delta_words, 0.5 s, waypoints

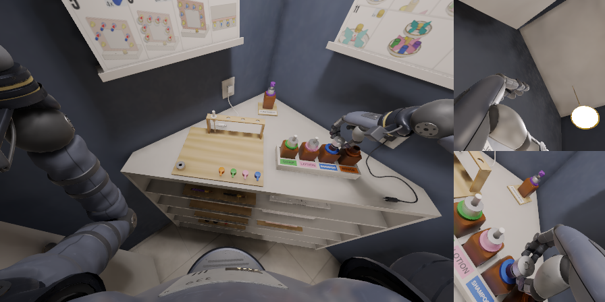R 374 379 349, 6 99 11, -27 -9 96, 26, tips 15 24 124, 24 66 125, 6 64 125, -10 43 56, -22 42 51. L -232 -43 208, 62 -70 35, 67 71 23, 96, tips 15 12 123, 21 -106 124, 4 -106 125, -13 -107 122, -28 -104 102. Camera 1392, 0 78 62, 100 0 0

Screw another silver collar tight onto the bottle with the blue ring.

R left 2 down 11 near 2 close 15t501511497i499492498m500496498r500500500l500500500 L right 0
